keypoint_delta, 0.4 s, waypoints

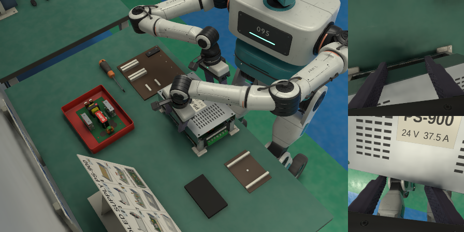R 77 1186 921, 15 97 -21, -53 26 80, 73. L -89 1185 824, -15 97 21, -53 -26 80, 72. Base. Camera 1267, -6 81 58, 100 8 0

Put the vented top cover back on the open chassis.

R497525498497501497498501498 L503526504497498503504500497 B499500500
